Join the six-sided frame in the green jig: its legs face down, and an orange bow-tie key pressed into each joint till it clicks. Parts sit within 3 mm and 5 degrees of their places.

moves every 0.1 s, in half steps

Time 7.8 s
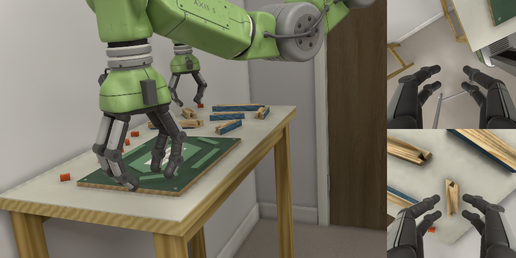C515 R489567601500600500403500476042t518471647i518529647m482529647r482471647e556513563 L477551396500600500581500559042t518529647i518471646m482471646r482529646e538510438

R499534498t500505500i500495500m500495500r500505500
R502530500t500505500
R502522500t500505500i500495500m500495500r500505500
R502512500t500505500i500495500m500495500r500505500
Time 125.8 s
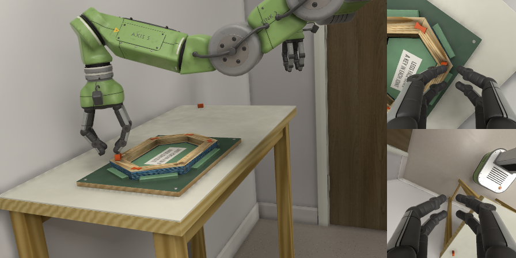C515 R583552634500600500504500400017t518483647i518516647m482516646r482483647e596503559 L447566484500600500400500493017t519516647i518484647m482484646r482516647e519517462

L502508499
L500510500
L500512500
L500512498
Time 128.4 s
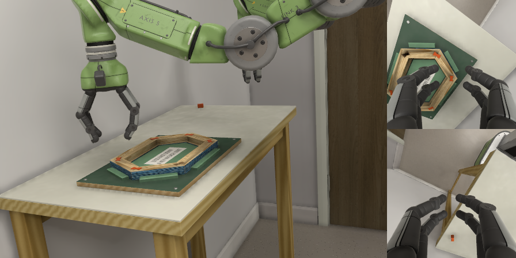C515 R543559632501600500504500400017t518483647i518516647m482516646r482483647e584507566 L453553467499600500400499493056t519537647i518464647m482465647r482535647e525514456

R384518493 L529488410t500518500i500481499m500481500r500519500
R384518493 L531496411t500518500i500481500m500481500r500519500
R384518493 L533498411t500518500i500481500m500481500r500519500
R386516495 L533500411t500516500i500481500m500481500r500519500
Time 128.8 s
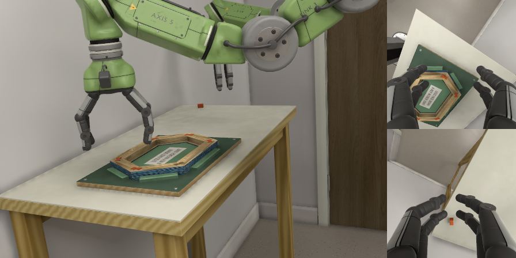C515 R518563631501600500504500400017t518483647i518516647m482516646r482483647e571506572 L459552448499600500400499493102t519559647i518442647m482442647r482558647e532515450

R390516494 L533500413t500518499i500482499m500481499r500519499
R398514494 L533500413t500511500
R410514496 L533500413t500507500
R437508496 L533500411t500502500i500498500
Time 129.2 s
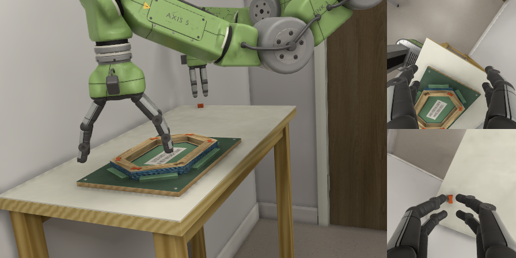C515 R500566630501600500504500400017t518483647i518516647m482516646r482483647e556502578 L465552432499600500400499493126t519573647i518427646m482426646r482574646e536516446

R463504499 L533500413
R486502498 L533500413
R498498500 L533498413
L532500415
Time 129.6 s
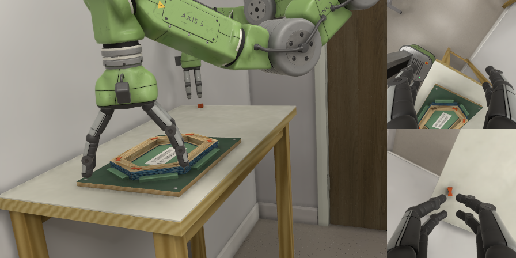C515 R494567629500600500504500400017t518483647i518516647m482516646r482483647e553501579 L472553412500600501400500493126t519574646i518426646m482426646r482574646e538517443

L532500417
L527500428
L521498443
L514498462
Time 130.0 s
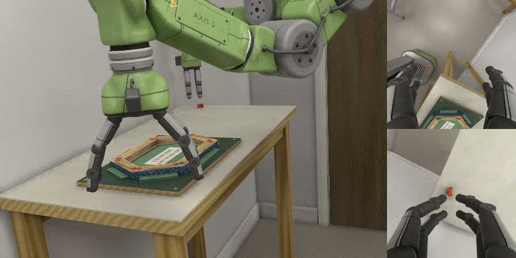C515 R494567629500600500504500400017t518483647i518516647m482516646r482483647e553501579 L477553398500600501400500493126t519574646i518426646m482426646r482574646e537517438

L509498482
L506498493
hold
hold
hold
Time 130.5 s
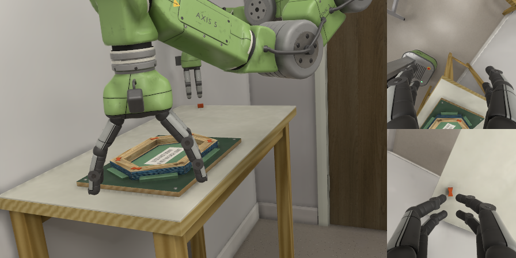C515 R494567629500600500504500400017t518483647i518516647m482516646r482483647e553501579 L478553396500600500400500493126t519574646i518426646m482426646r482574646e537517437

hold
hold
R503500503 L501498502
hold
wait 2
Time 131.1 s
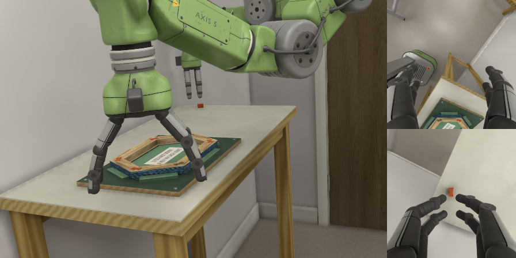C515 R495567630500600500504500400017t518483647i518516647m482516646r482483647e553501579 L478553397500600500400500493126t519574646i518426646m482426646r482574646e537517437

R502506500
R504516501
R504524501
R504528501
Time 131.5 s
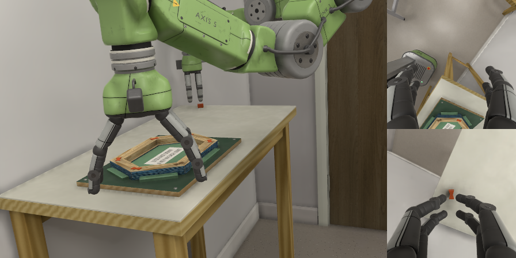C515 R495571630500600500504500400017t518483647i518516647m482516646r482483647e553501580 L478553397500600500400500493126t519574646i518426646m482426646r482574646e537517437

R502526500
R502524500500502500500t500503500i500497500m500498500r500503500
R502518499t500505500i500495500m500496500r500505500
R502510499t500505500i500495500r500505500
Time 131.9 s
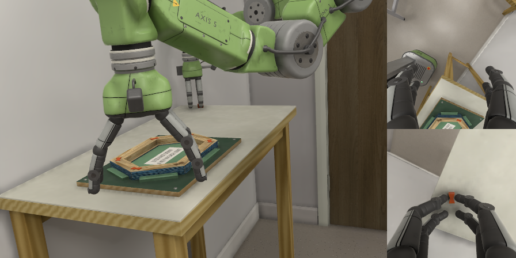C515 R495576630500600500503500400010t518487647i518513647m482514646r482486647e552503580 L478553397500600500400500493126t519574646i518426646m482426646r482574646e537517437

Rt500505500i500495500m500496500r500505500
Rt500501500i500498499m500499500r500502499
Rt500505498i500492497m500492498r500508497
Rt500509496i500486494m500488495r500513494
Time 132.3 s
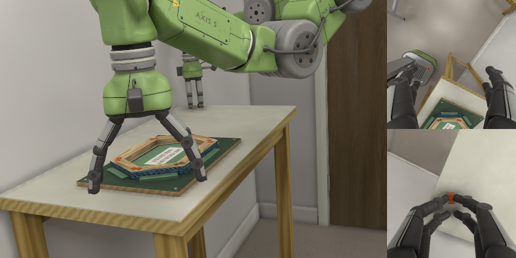C515 R495576630500600500503500400004t518490646i518510646m482509646r482492645e552503580 L478553397500600500400500493126t519574646i518426646m482426646r482574646e537517437

R502496500t500505498i500493498m500494498r500506498
R502484500
R502468499i500495498
R502458492r500501500
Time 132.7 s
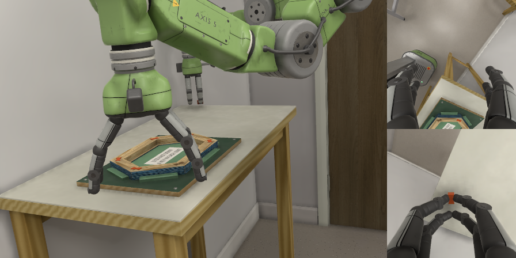C515 R495572630500600500503500400004t518490646i518510646m482508645r482494645e553502580 L478553397500600500400500493126t519574646i518426646m482426646r482574646e537517437

R501454480500498500500m500499500
R499462454500494500500
R496476427500492500500m500498499r500502499
R494488403500490500500i500493497
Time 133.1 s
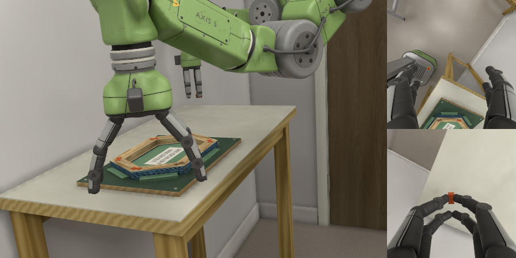C515 R494565619500600501507501400004t518490646i518510646m482508645r482494645e555504574 L478553397500600500400500493126t519574646i518426646m482426646r482574646e537517437

R493496389498490500500t500505498i500492497m500496498r500504498
R493500384498490500500t500506498m500496498
R493500384498490500500i500491497m500495498r500505498
R493500384498488500500
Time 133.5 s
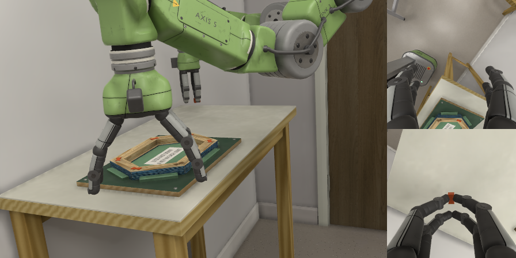C515 R492565595500600501515501401003t518490646i518510646m482507645r482495644e560509561 L478553397500600500400500493126t519574646i518426646m482426646r482574646e537517437

R493500384498488500500
R492500386498488500500i500493497m500497499r500503499
R493500384498490500500t500505498r500502499
R492500386498490500500t500504498i500494497m500498499
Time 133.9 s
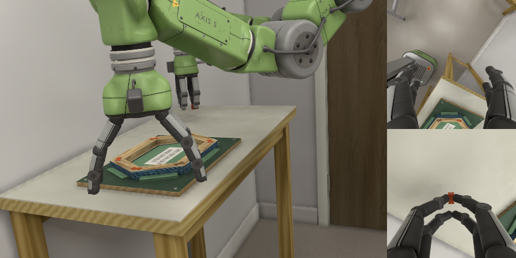C515 R490565573500600501522501403003t518490646i518509647m482507645r482494645e564512551 L478553397500600500400500493126t519574646i518426646m482426646r482574646e537517437

R493500384498488500500i500495498m500499500r500501500
R494500387498488500500e505500464
R494498387498490501500i500494498m500498499e501498465
R494500387498490501500t500505498m500497499r500503499e497500464
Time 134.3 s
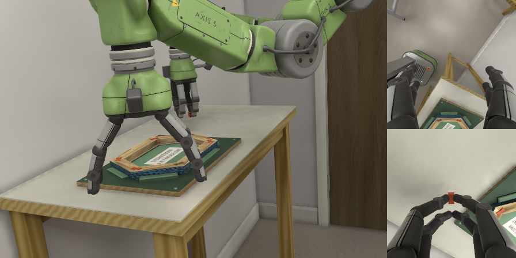C515 R488565546500600500531500405004t518490646i518510647m482508645r482494645e565513542 L478553396500600500400500493126t519574646i518426646m482426646r482574646e537517437

R493498384500488500500
R492498386500488500500
R492498386498488501500r500502499
R492500386498490501500
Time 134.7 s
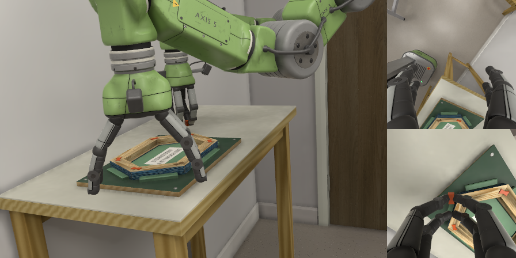C515 R486565522500600501539501408004t518490646i518510647m482508645r482494645e562513535 L478553397500600500400500493126t519574646i518426646m482426646r482574646e537517438

R492498386498490500500t500504499m500498499
R494498387498488500500i500494498
R494498387498488501500r500501499
R494498387498490501500t500503498i500495498m500499499
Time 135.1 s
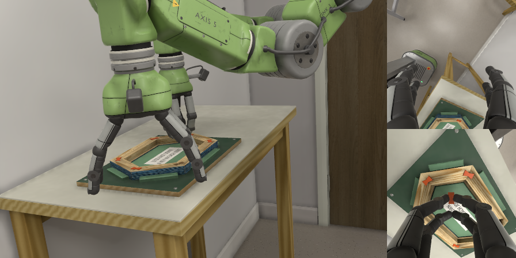C515 R484565497500600501546501411004t518490647i518510647m482508645r482494645e557511525 L478553397500600500400500493126t519574646i518426646m482426646r482574646e537517438

R492498386498490501500t500503499i500496499m500500499r500499500
R492500386498488500500t500502499i500497499m500501501
R493500389500488500500t500504499i500495498m500498500r500502500
R493502397498490501500t500505498i500493497m500497499r500503499
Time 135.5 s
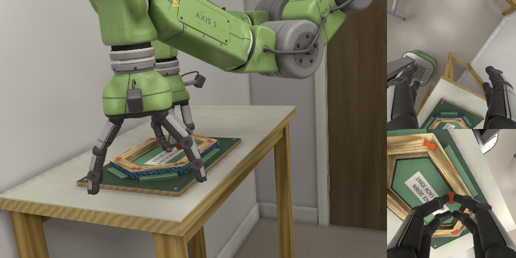C515 R483565473501600501553501415004t518490647i518510647m482508646r482494645e550506513 L478553396500600500400500493126t519574646i518426646m482426646r482574646e537517438

R494506412498492501500
R498508437498494501500t500504498i500494498m500498499
R499506463t500503499i500495499m500499500r500501500
R500504485498498501500i500496499
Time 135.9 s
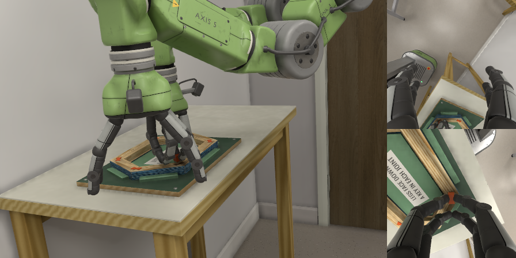C515 R482567461501600500556500417004t518490647i518510647m482508645r482494645e546501504 L478553396500600500400500493126t519574646i518426646m482426646r482574646e537517438

R500502498m500499500
R501500502t500503499m500500499r500500501
Rt500502499i500497498m500501500r500499500
Ri500497499r500499500
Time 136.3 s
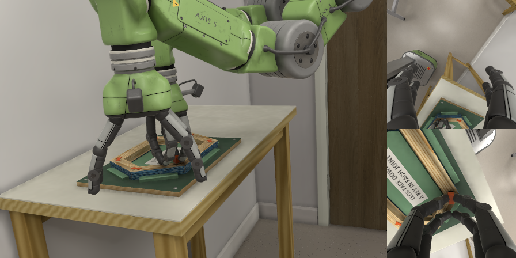C515 R481568461500600500557500418004t518490647i518510647m482509645r482493646e546501504 L478553397500600500400500493126t519574646i518426646m482426646r482574646e537517438

Ri500498499m500501501r500499500
Ri500497499
Rt500503499i500495499m500499500r500501500
Ri500495498
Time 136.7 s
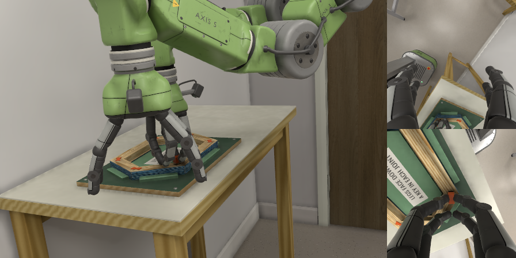C515 R481568461500600500557500418004t518490647i518510647m482509646r482493646e546501504 L478553396500600500400500493126t519574646i518426646m482426646r482574646e537517438

hold
Ri500497499
R503498503t500502499m500501500r500499500
Ri500498499
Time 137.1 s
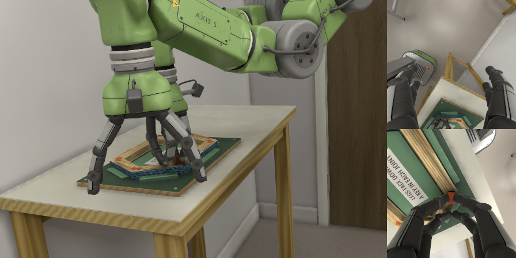C515 R481568461500600500557500418004t518490647i518510647m482509646r482493646e546501504 L478553397500600500400500493126t519574646i518426646m482426646r482574646e537517438

hold
hold
Rt500503499i500496499m500499500r500501500
Rt500504499i500494498m500497499r500502499
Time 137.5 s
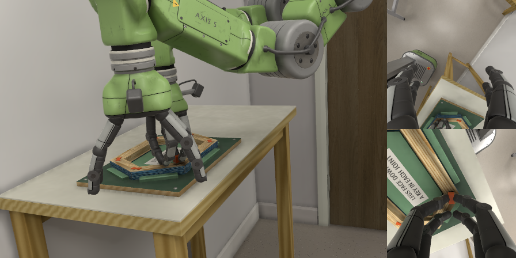C515 R481568461500600500557500418004t518490647i518510647m482509646r482493646e546501504 L478553397500600500400500493126t519574646i518426646m482426646r482574646e537517438

R504500501r500503499
R504502501500502500500r500502499
R504504501t500503499i500496498m500499500r500501500
R502504500t500502499i500497499m500501500r500499500
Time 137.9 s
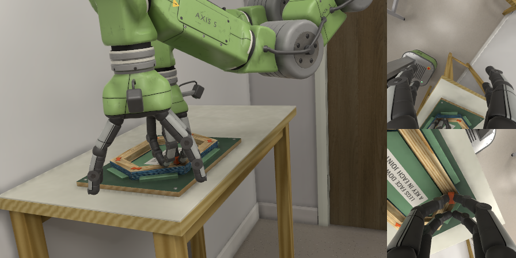C515 R482568461500600500556500417004t518490647i518510647m482508646r482493645e546501504 L478553397500600500400500493126t519574646i518426646m482426646r482574646e537517438

Rt500501500i500499500m500501500r500499500
R503502503t500499500i500501500
Rt500499500i500501500m500501500r500499500
Rt500498500i500502500m500502500r500498500
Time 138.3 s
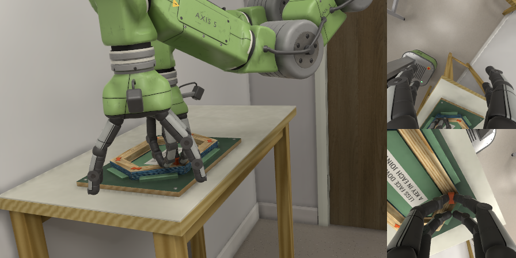C515 R481569461500600500556500417007t518489647i518511647m482509646r482493645e546502504 L478553397500600500400500493126t519574646i518426646m482426646r482574646e537517438

R504498501t500497500i500503500m500503500r500497500
Rt500495499i500506499m500506500r500494500
Rt500496500m500505501r500493501
Rt500497500i500503500m500504501
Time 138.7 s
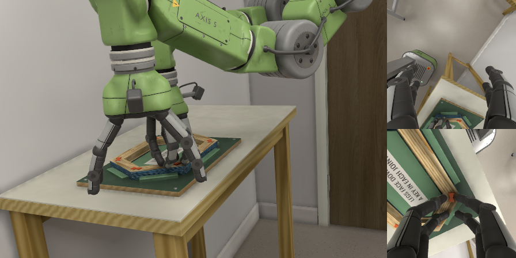C515 R482569461500600500556500417016t518484647i518516646m482514646r482487646e546502504 L478553397500600500400500493126t519574646i518426646m482426646r482574646e537517438

Rt500499500m500503501r500496501
hold
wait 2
R502496500
R502492500
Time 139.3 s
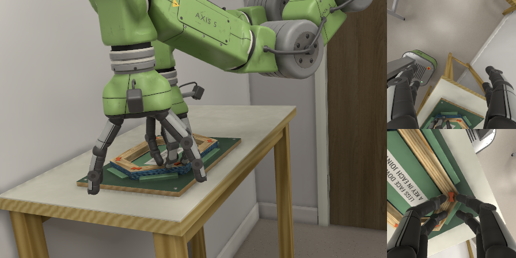C515 R481569461500600500556500417017t518484647i518517647m482516647r482484646e546501504 L478553397500600500400500493126t519574646i518426646m482426646r482574646e537517438

R504490501
R504492501
R502494500
hold
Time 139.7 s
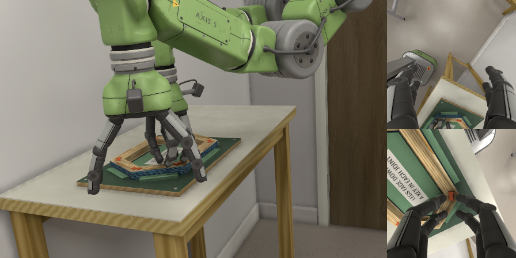C515 R482567461500600500556500417017t518484647i518517647m482516647r482484646e546501504 L478553397500600500400500493126t519574646i518426646m482426646r482574646e537517438

hold
R503498503
hold
hold
R508498492
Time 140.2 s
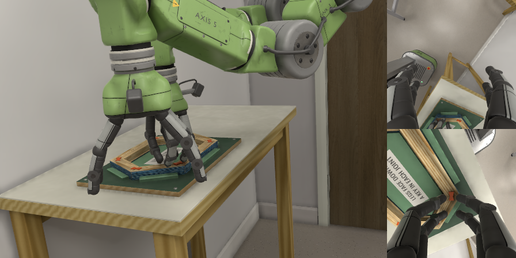C515 R482567461500600500556500417017t518484647i518517647m482516647r482484646e546501504 L478553397500600500400500493126t519574646i518426646m482426646r482574646e537517438

R512498485
R515498483
R511498488
R508502494
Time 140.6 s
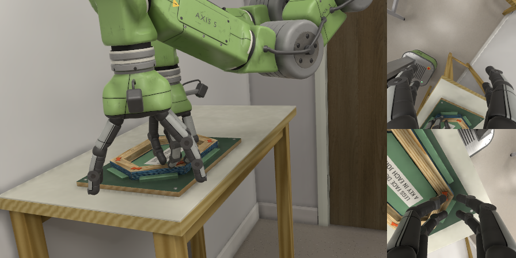C515 R484567458500600500556500417017t518484647i518517647m482516647r482484646e547501503 L478553396500600500400500493126t519574646i518426646m482426646r482574646e537517438

R504504499
R504508501
R504512501
R504516501
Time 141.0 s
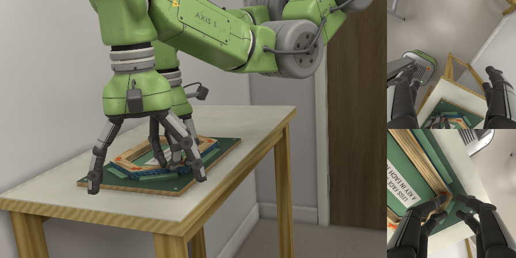C515 R484569458500600500556500417017t519484646i518517647m482516647r482484646e547501502 L478553397500600500400500493126t519574646i518426646m482426646r482574646e537517438

R504522501
R506524501500500500500
R506524501
Rt499498502
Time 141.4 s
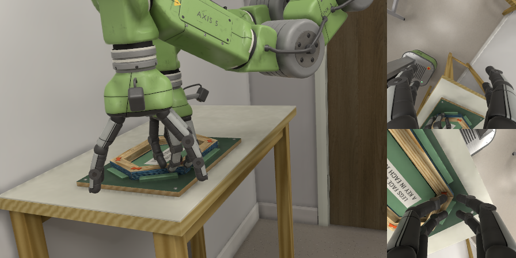C515 R483569458499600501556501417015t519485645i518517647m482516647r482485646e546501502 L478552397500600500400500493126t519574646i518426646m482426646r482574646e537517438

Rt499497503r500498501
hold
R508524502 L500500500
R508522502t499496503
R508510502r500498501
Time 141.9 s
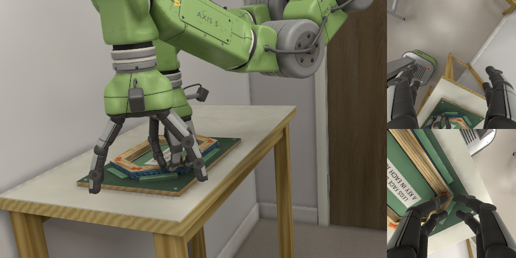C515 R483569458499600501556501417016t519485646i518517647m482516647r482484646e546501502 L478553397500600500400500493126t519574646i518426646m482426646r482574646e537517438

R508496502t498492503i500503500m500503500r500495501
R507476504t499486502i500509500m500509500r500491500
R509454506t499479501i500514500m500514500r500486500
R525442517t501483499i500517500m500518500r500483500
